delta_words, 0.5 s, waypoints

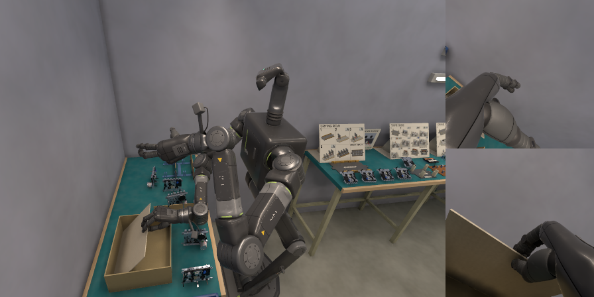R -250 742 609, -77 62 -16, -61 -79 -12, 0, tips 15 41 123, 24 53 125, 6 53 125, -10 43 56, -22 42 51. L -181 337 620, -62 20 76, 71 -29 65, 96, tips 15 12 123, 23 -106 124, 6 -106 125, -10 -40 66, -21 -39 60. Base. Camera 1686, 4 50 87, 100 -8 0

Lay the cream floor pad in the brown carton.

R down 10 tipleft 1t507539475i493477487m498481487r500500500l500500500 L right 1 near 1 tipaway 0t500500500i499500500m500500500r500500500l500500500 B500500500
